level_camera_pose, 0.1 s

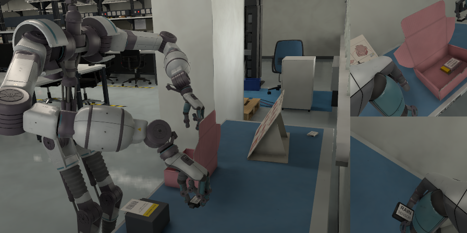R 31 587 933, 1 100 -2, 86 -1 -51, 20, tips 21 30 153, 23 85 155, 9 56 79. L 58 550 1563, -13 98 -16, -77 0 63, 24, tips 22 -27 153, 22 -88 155, 9 -54 93. Base. Camera 714, -2 30 95, 100 6 0
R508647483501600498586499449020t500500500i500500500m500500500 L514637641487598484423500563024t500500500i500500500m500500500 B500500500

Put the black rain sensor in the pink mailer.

R500647499500600499587500451005t501513497i502486497 L514638641487598484423500563023m500501501
